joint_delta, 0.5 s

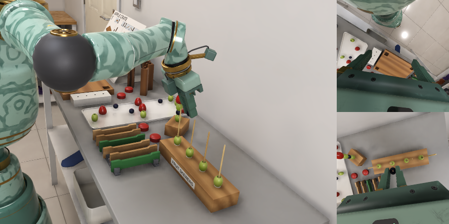R joints 96 111 -91 126 100 -84 -119, 331 -526 197, 36 -13 -92, -33 -94 0, 16. L joints 123 41 -92 144 146 -100 131, 255 138 282, 0 0 -100, 0 100 0, 110. Torso joints 365. Base. Camera -282 -969 548, 69 58 -43, 67 -74 8

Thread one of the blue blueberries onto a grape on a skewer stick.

R529568489359559522270498 L505501502500506498500500 T498 B500500500
